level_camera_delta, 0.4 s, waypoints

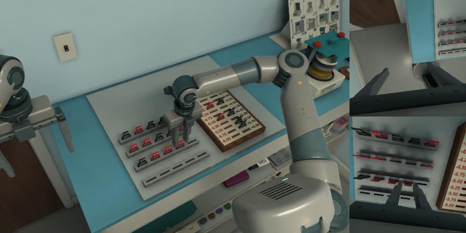R 64 849 648, 0 100 0, 86 0 52, 36. L -293 590 384, 0 100 0, 85 0 53, 128. Base. Camera 917, 4 74 67, 100 -5 0

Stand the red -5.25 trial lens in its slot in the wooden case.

R500506500500500500500 L500500500 B500500500
